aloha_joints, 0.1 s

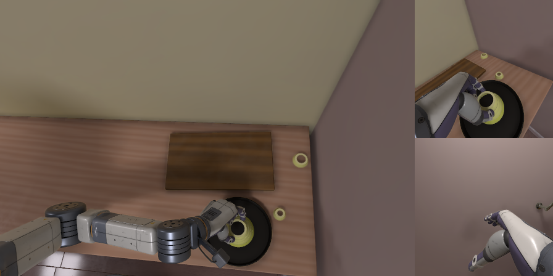R joints 33 11 -14 142 21 -79 97, 500 -62 483, 45 89 -8, 89 -44 8, 96, tips 15 -12 123, 21 106 124, 4 106 125, -13 107 122, -28 104 102. L joints -8 27 17 113 1 -78 77, 467 490 65, 38 -9 -92, -26 -97 -1, 30, tips 15 -15 124, 15 -75 125, 6 -45 67, -10 -41 60, -21 -41 54. Torso joints 762. Camera 499 398 858, -20 37 -91, 96 26 -11
[-0.137, 0.471, 0.290, 1.981, 0.014, -1.368, 1.343, 0.31, 0.015, -0.015, 0.124, 0.015, -0.075, 0.125, 0.006, -0.045, 0.067, -0.010, -0.041, 0.060, -0.021, -0.041, 0.054, 0.585, 0.190, -0.237, 2.475, 0.359, -1.378, 1.686, 1.00, 0.015, -0.012, 0.123, 0.021, 0.106, 0.124, 0.004, 0.106, 0.125, -0.013, 0.107, 0.122, -0.028, 0.104, 0.102, 0.762]

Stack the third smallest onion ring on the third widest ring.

[-0.137, 0.471, 0.289, 1.981, 0.014, -1.369, 1.343, 0.37, 0.015, -0.010, 0.124, 0.015, -0.080, 0.126, 0.006, -0.045, 0.067, -0.011, -0.041, 0.060, -0.020, -0.040, 0.054, 0.585, 0.189, -0.237, 2.475, 0.359, -1.377, 1.686, 1.00, 0.015, -0.012, 0.123, 0.021, 0.106, 0.124, 0.004, 0.106, 0.125, -0.013, 0.107, 0.122, -0.028, 0.104, 0.102, 0.762]
